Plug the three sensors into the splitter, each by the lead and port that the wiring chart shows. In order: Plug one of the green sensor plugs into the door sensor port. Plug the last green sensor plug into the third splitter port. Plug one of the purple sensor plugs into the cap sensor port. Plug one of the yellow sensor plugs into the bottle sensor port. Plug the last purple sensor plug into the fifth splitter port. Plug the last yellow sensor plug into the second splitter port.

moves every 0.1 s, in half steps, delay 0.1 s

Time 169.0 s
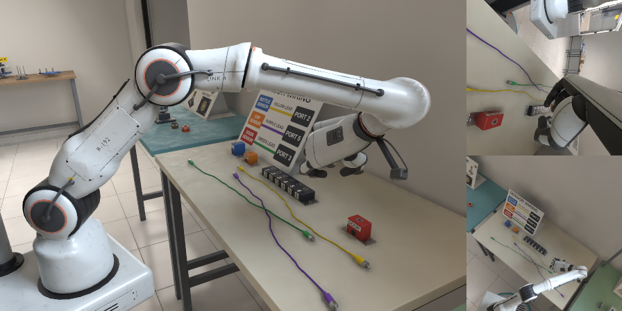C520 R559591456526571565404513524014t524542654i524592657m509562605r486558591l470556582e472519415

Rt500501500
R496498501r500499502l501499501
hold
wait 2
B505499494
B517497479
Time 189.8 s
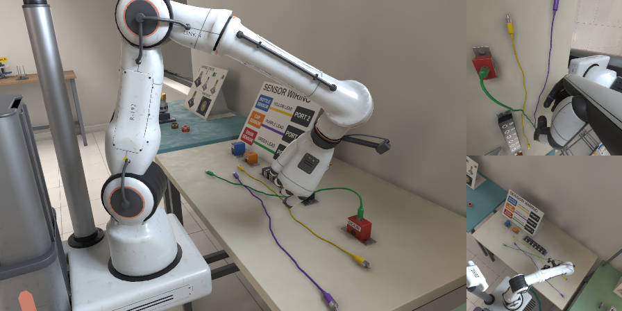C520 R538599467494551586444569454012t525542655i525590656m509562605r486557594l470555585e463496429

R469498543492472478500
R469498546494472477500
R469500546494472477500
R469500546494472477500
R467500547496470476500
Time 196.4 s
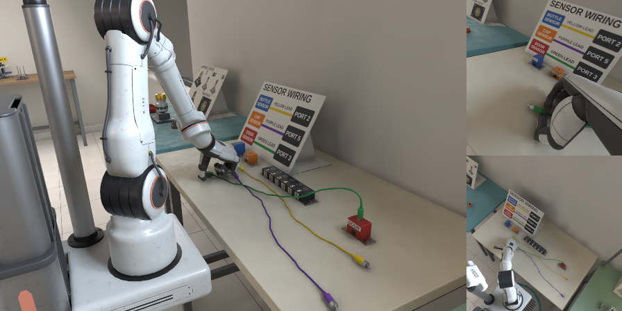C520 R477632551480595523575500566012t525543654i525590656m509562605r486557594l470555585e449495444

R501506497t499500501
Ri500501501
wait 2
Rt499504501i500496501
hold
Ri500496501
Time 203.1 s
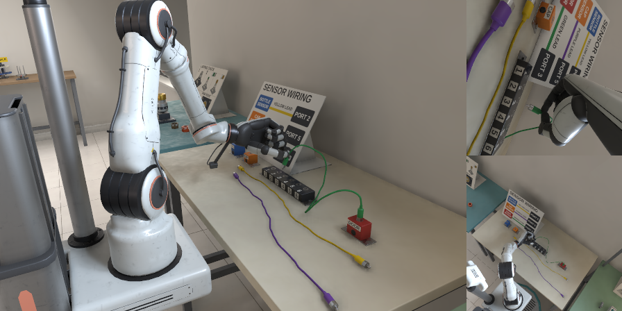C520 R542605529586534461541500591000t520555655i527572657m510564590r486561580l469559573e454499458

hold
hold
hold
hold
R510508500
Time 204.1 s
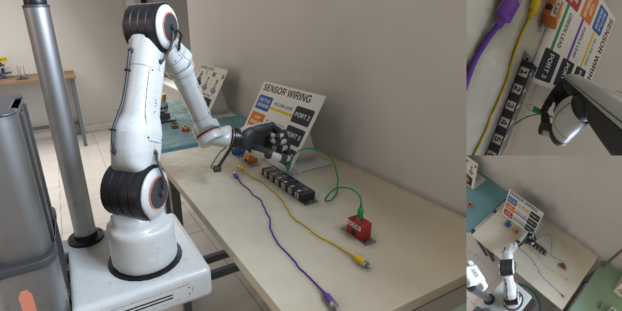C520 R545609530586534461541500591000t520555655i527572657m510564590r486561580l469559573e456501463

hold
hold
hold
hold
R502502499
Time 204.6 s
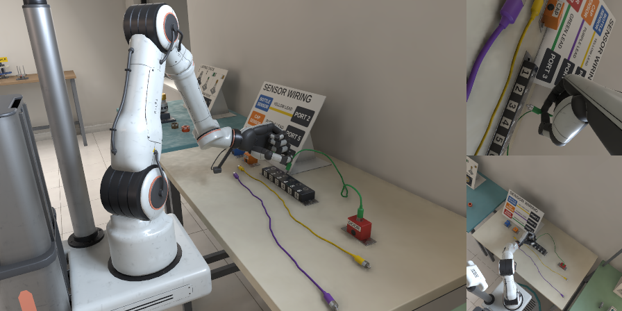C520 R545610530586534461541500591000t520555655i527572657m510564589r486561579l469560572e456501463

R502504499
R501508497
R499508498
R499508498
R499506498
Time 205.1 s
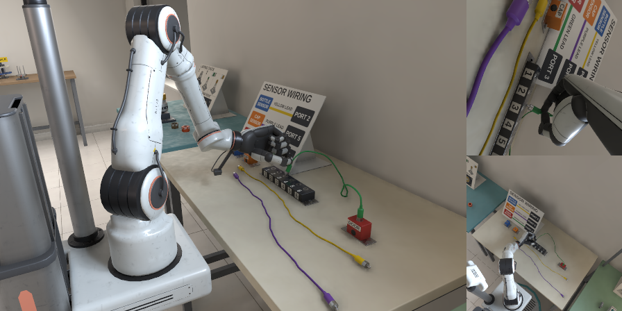C520 R545612530586534461541500591000t520555655i527572657m510564589r486561579l469560572e457501464

R496504498
R492502498t506516492i503486491
R489504498t507518490i504483489
R488504496t507521488i504481487
R486504497t508524486i505479484
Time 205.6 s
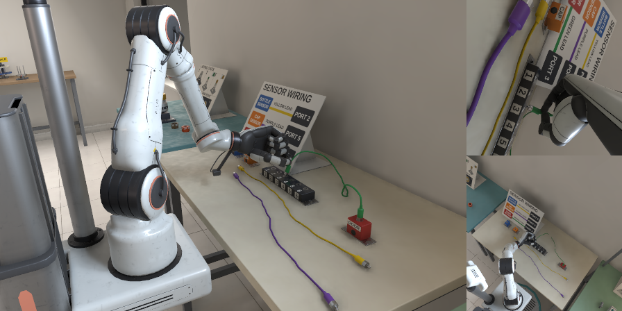C520 R544612530586534461541499591000t520555655i527572657m510564589r486561579l469560572e457502465

R486506497t508526484i505476482
R486508500t509529482i506474480
R487508499
R492506498
hold
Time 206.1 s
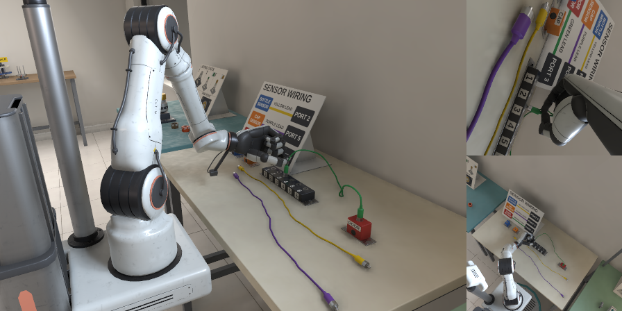C520 R542612530586533461541499591000t519556656i527572657m510564589r486561579l469560572e456502465

hold
hold
R496504498
R495506496
R495510496
R498514497
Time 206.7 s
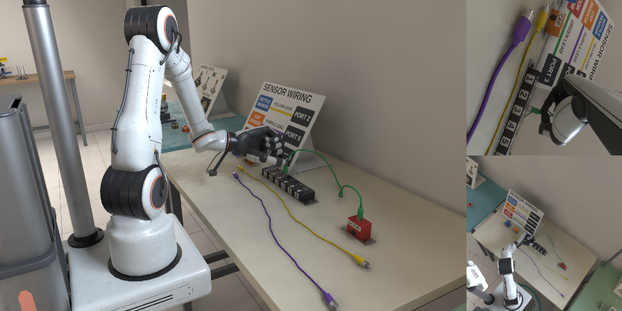C520 R541612530586533461541499591000t519555656i527572657m510564589r486561579l469560572e456502465

R499516496
R499518496
R499522496
R501524494
R503522493
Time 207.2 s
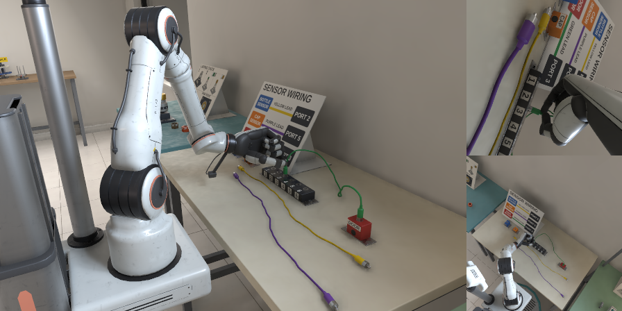C520 R541614530586533462541499591000t517555656i527572657m510564589r486561579l469560572e456502467

R503520493
R502508496
R502496496
R502490496
hold
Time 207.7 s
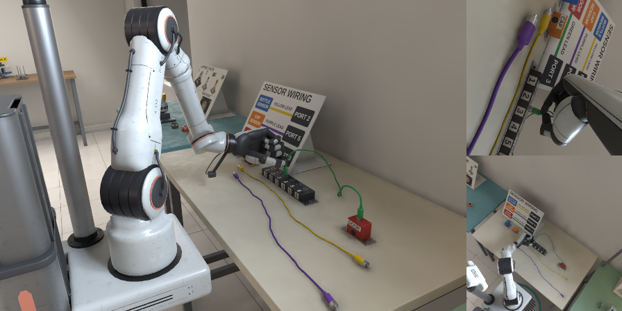C520 R540613530586534461541500591000t517555656i527572657m510564589r486561579l469560572e456502466

R501498497t509526484i505477483m500500499r499501499
R501502497t509524485i505479484
Rt509527483i505477482r500500499
R498504497t509524485i505479484
Rt509527483i505477482m500500501
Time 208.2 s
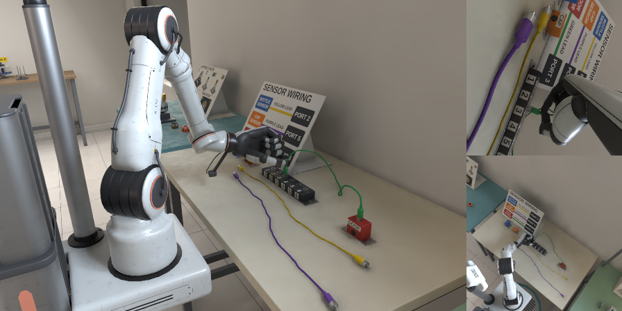C520 R541613530586534461541500591000t519556656i527571657m510564588r486562579l469560572e456502466

Rt510529481i506475480
Rt510529482i506475481r499500500
Rt509521487i504483487m499500503r500499502l501499502
Rt507506495i501499496m499497509r500497509l502497507
Rt506495499i499511500m500498510r500499509l502495509
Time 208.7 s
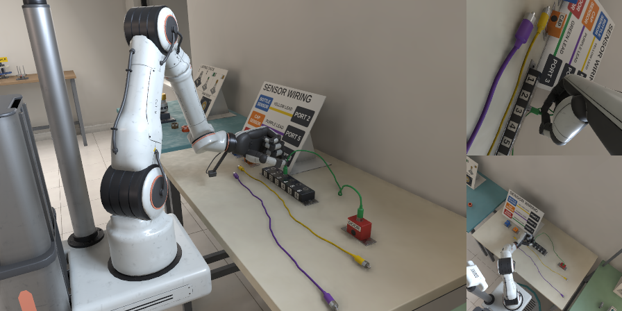C520 R541613530586534461541499591000t518556656i527571657m509564589r486561580l469560572e456502466

Rt506493500i498513501r500498510l501498509
R499502498t507492501i498512502m500500504r500498507l500499505
Rt502496500i499504500m500500503
Rt500499500m500500503l500500501
R497498499t499498500i500501500m500500503l500500501
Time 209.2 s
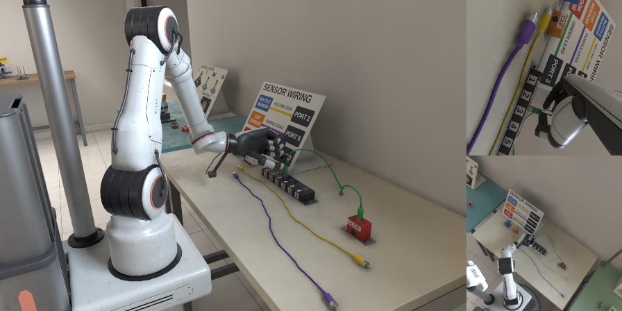C520 R541613530586534461541500591003t525549655i525585657m509562601r486557593l470555584e456502466

R488498504t499494500i499505500m499500503
R477494509m499500503
R468486510
R463478513501500502500t500499500
R465478509511504509500
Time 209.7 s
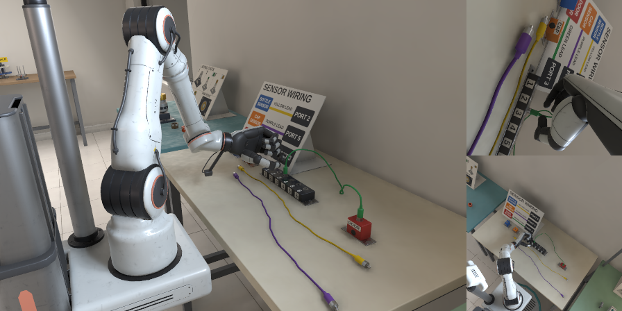C520 R536612532586534462541500591011t524543655i525590657m509561605r486557594l470555585e454502466

R472484505523508516500
R474488501528508519500
R474490501529510521500
R476488500528510522500
R476488500529510524500
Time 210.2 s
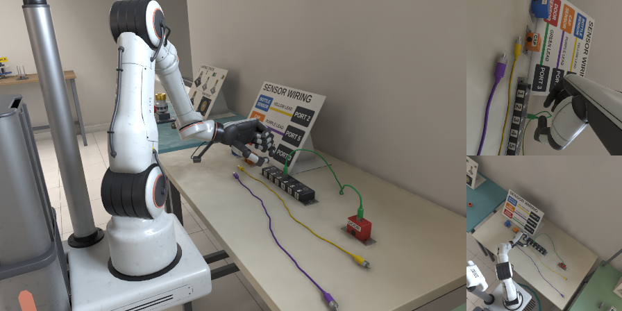C520 R528609534578552465547488587012t524543655i525590657m509561605r486557594l470555585e450498457

R476488500528510522500
R476490500528510522500
R477492499528510522500
R479490498528510522500
R477490499528512522500
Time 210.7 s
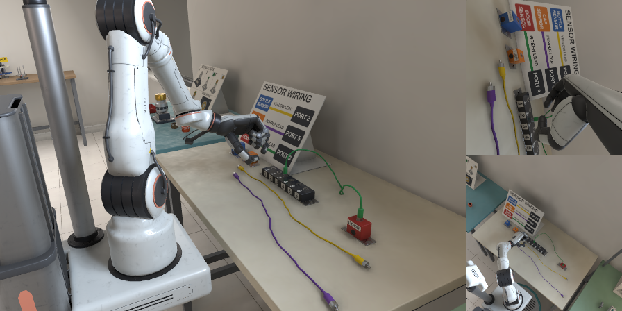C520 R520608535562575475559478578012t524543655i525590657m509561605r486557594l470555585e448495446

R477492499528512522500
R477494499529510524500
R479496495526510523500
R481498496526512523500
R482500498526512523500
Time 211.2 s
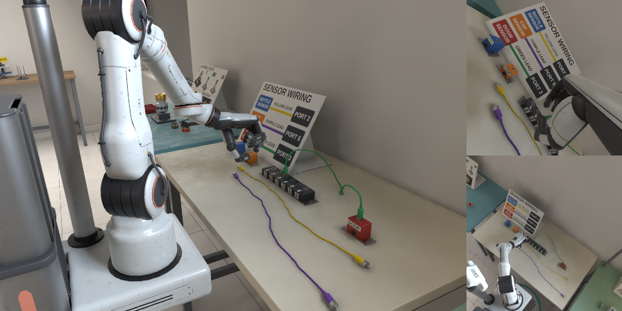C520 R513607536542590491572473564012t524543655i525590657m509561605r486557594l470555585e446494435

R481504496524512525500
R481508496524512525500
R482512498524514525500
R483518497523514526500
R483522497521514527500
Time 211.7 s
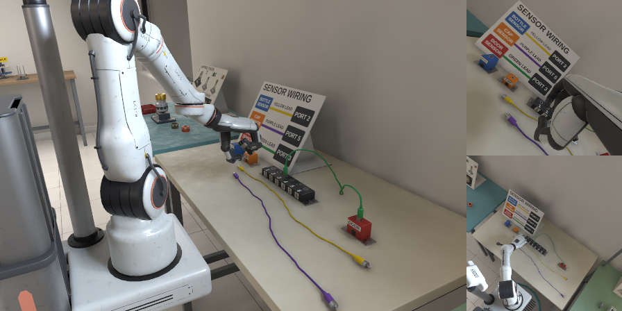C520 R506610537521597510584477548012t524543655i525590657m509561605r486557594l470555585e444494429

R485530496519514528500
R488540496518514529500
R492544496514514527500
R495540496510512522500
R497534495508510519500
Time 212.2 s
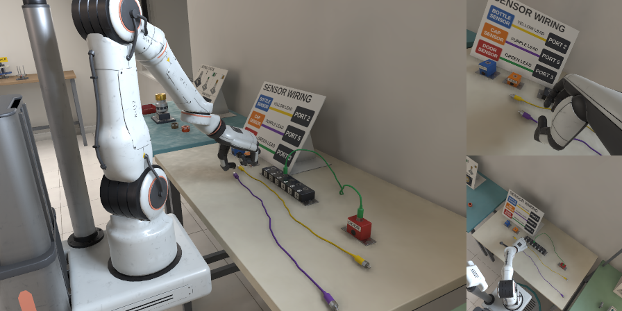C520 R501619538498597526594493533012t524543655i525590657m509561605r486557594l470555585e445494431

R498518497505506511500
hold
hold
R498506508
R497516517499500498500
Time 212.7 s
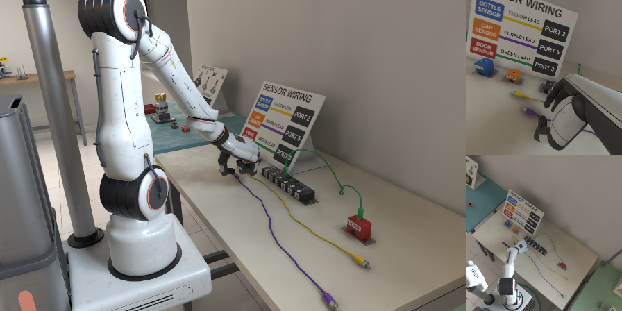C520 R500624537491595530596501528012t524543655i525590657m509561605r486557594l470555585e446494433

R495524518
R496526512
R497524507502500499500
R498520504
R498514501
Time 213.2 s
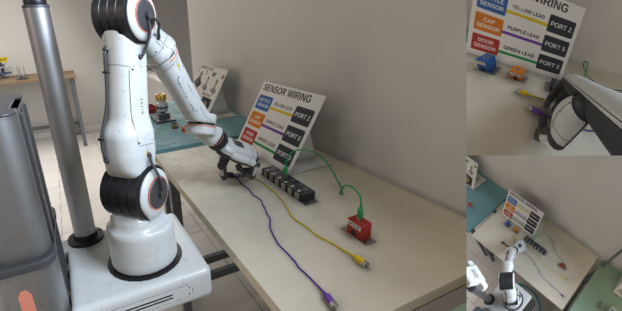C520 R499630541491595529596500528012t524543655i525590657m509561605r486557594l470555585e449495442

R500510500
R501506497
R501506497
hold
R501506497
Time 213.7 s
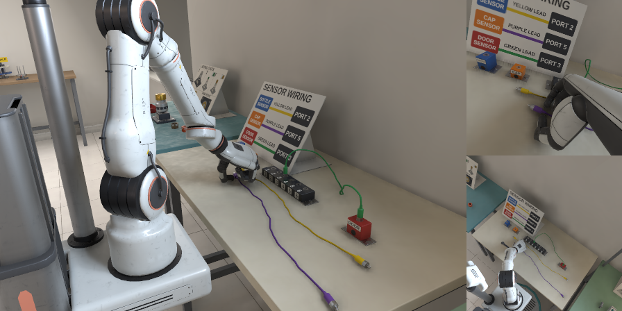C520 R499632542492595530596500528011t525543654i525590656m509561605r486557594l470555585e450495444

hold
Ri500501501
Rt499502501i500498501
Rt499505501i500496501
hold
Rt500503501i501495501
Ri501495500
Rt499502500i500495500
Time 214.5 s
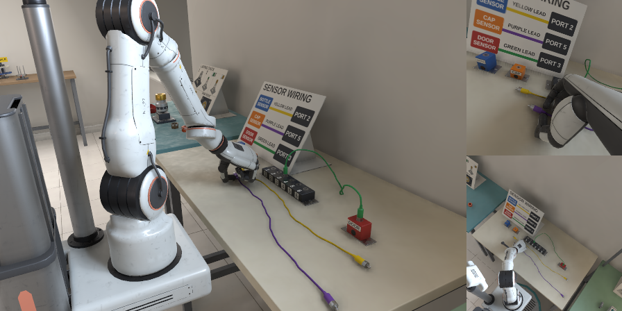C520 R499632542492595530596500528004t525547654i526585657m508561605r486557594l470555585e450495444

Rt499502500i500495500
Rt499503501i500496501
Rt499503501i500496501
Rt499503501i500496500
Rt499503501i500495500
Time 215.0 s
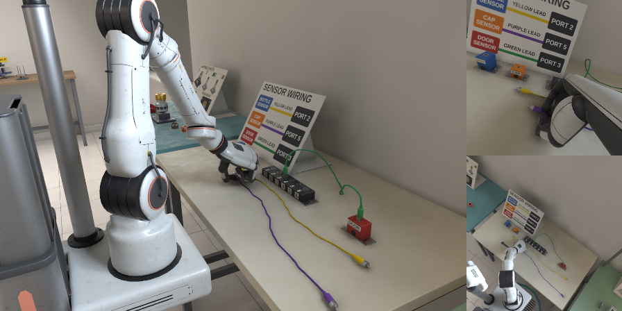C520 R499632542492595530596500528000t525551654i526578657m509561605r486557594l470555585e450495444

Rt500499501i500499500
Rt501509496i502491495m500501498r500501498l501501498
Rt502519490i504483488m500500496r500500496l501501496
Rt503526486i505476484m500500495r500500496
Rm500500495r500500496l501501496
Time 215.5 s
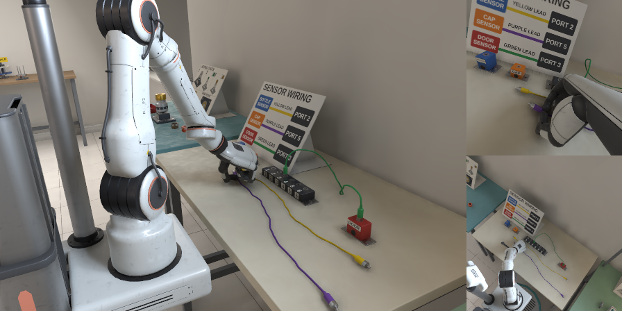C520 R499632542492595530596500528000t525554653i527574654m509561602r486557591l470556582e450495444

Rt503522489i504480488m500500495r500500496l501501497
Rt502520490i503482489m500500496r500501496l500501497
Rt502518492i503484491m500500496r500501496l500501497
Rt501515493i502486492m500501496r500501496l500501497
R501498497t501513495i501489494m500501498r499501498
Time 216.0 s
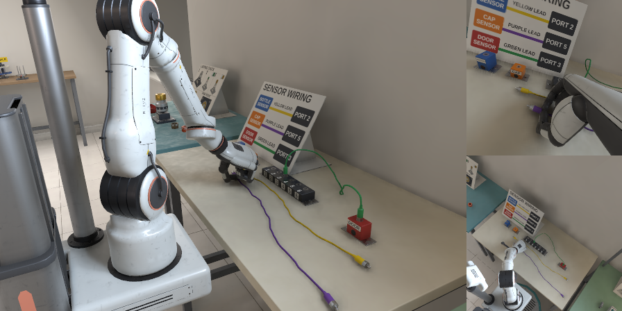C520 R499632542492595530596500528000t525554653i527573655m509562594r486558585l470558576e450495444

R501492497t501510496i501491495m500501500l500499500
R501480497t501507497i501493497m500500502r500501501l500499502
R502468499499498498500t501505498i501496498m500500503r500501502
R501466502498492494500t500503499i500497499m500500504r500500503l501500502
R502468506498488487500l501499502
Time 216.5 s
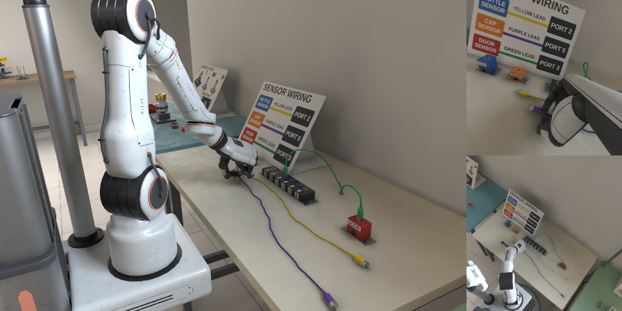C520 R499628542492595529596499530000t524554654i527574656m509562595r486559585l469557577e449494441

R502464510496484481500m500500503
R502456513494480477500r500500501l501500501
R504454517492476474500
R506454520492476474500r500500501
R509458523492478474500m500500501l500500501
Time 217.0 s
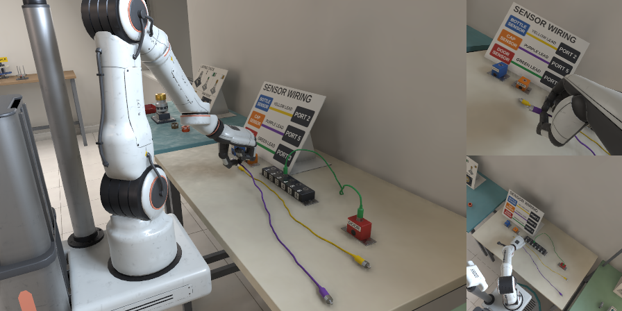C520 R501617546507597523586482547000t524554654i526575656m509562598r486559587l470557579e446494436

R507462524492478474500m500500502r500499501
R508464526492480474500
R509468528490480475500r500500501l501500501
R509472530489478474500
R508476529489480474500
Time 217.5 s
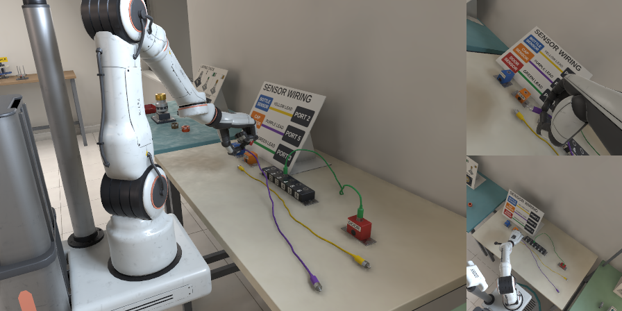C520 R504607553527595517568469566000t524554654i526575656m509562600r486558589l470557580e446494436

R508478529489480474500m500500501r500500501
R509482530489480474500
R510484529487482475500
R510484529486480473500
R509486530488480472500
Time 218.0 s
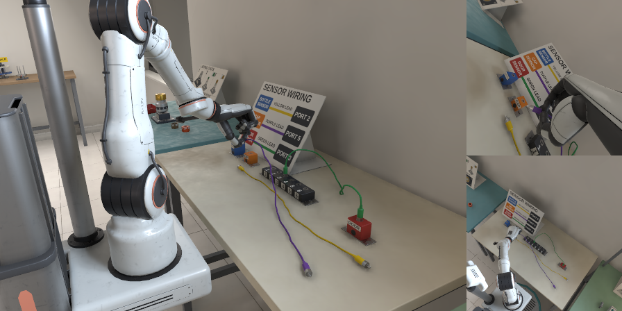C520 R508602562547587512546464581000t524554654i526575657m509561600r486558590l470557581e447494441

R508490529488482472500
R508490529486482473500
R510492529486482473500
R509494528486482473500
R508496529488482472500
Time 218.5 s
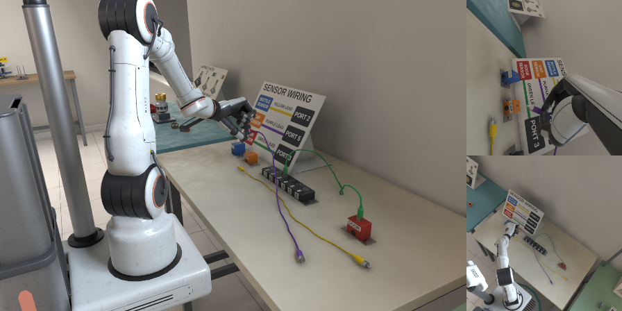C520 R512599570566574511521467592000t524554654i526575657m509561600r486558590l470557581e449496449

R508498526488482472500
R508500526486482473500
R507502524486482473500
R508504522486482473500
R506506520483482473500
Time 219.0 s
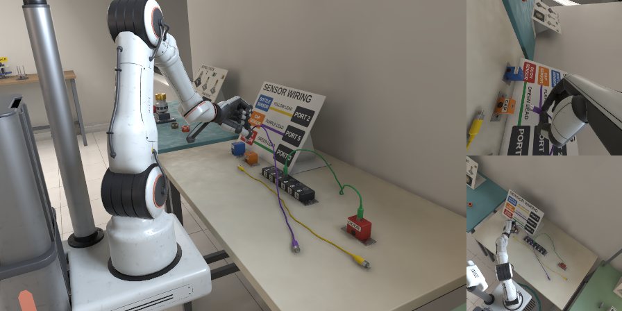C520 R514599578581557515498478598000t524554654i526575657m509561600r486558590l470557581e450498456

R507508517485484474500
R505512514485484474500
R504514509485484474500
R502512506488488479500
R501512504491490484500
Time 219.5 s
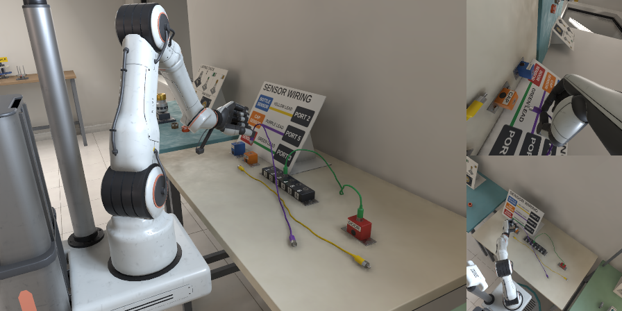C520 R516601583590538520480496598000t524554654i526575657m509561600r486558590l470557581e452500463

hold
R501502497499498498500r500500499
Rm499501500
R501498497m499501499l500500499
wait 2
R493510497
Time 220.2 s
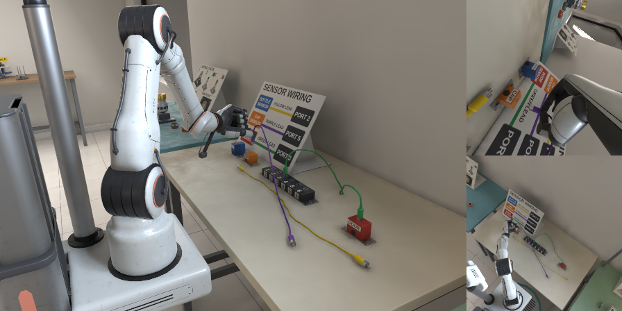C520 R517603584591534522476500597000t524554654i526575657m509562599r486558589l470557580e452501465

R488520494
R489524495
R495518496
hold
R501500497
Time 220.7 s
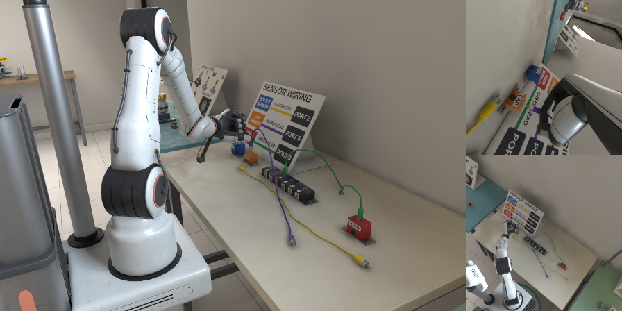C520 R515607583591534522476500597000t524554654i526575657m509562599r486558589l470557580e452503468

hold
hold
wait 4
R502502499
R502506499
R500508500
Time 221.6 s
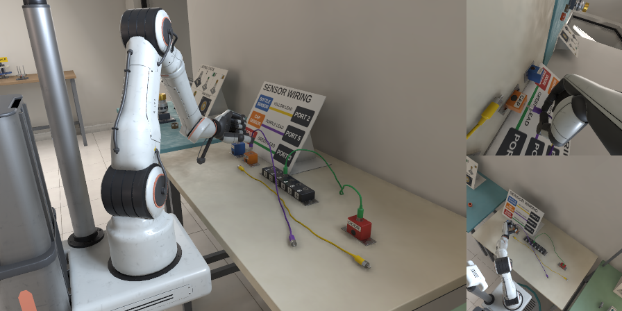C520 R515608583591534522476500597000t524554654i526575657m509562599r486558589l470557580e452503469

R499508498
R499508498
R501506497
R499504496
R495504493t501504498i501496498m500500499r499500499
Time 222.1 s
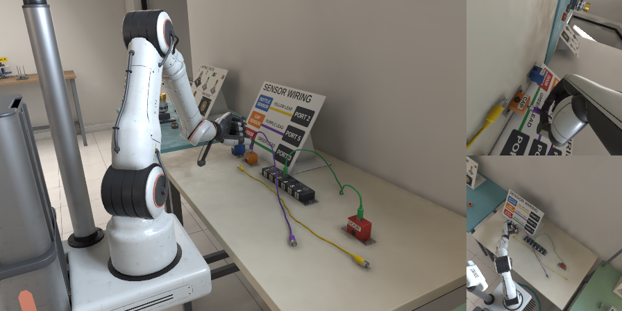C520 R515610583591534522476500597000t524554654i527574656m509562599r486558589l470557580e453504471

R494504492t501505498i501495498l501500499
R494506492i501494497r500500499
R497510492t501506498
R498514494t501507497i501493496
R501520494i502492496
